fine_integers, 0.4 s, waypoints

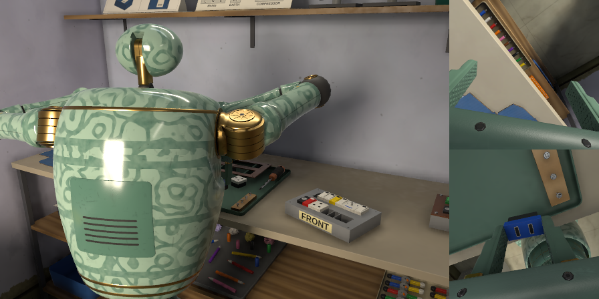R 371 -135 101, 1 0 -100, -50 -86 -1, 43. L 438 351 125, -1 0 -100, -37 93 0, 110. Base. Camera -804 -369 595, 93 18 -31, 18 -98 -2
37127,-13507,10075,-30285,8187,-73,4327,43770,35114,12540,5923,-30789,40,11000,0,0,0

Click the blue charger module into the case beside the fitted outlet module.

39066,-23983,11178,-27235,15642,55,3427,43758,35104,12553,5925,-30792,29,11000,-4,-12,3
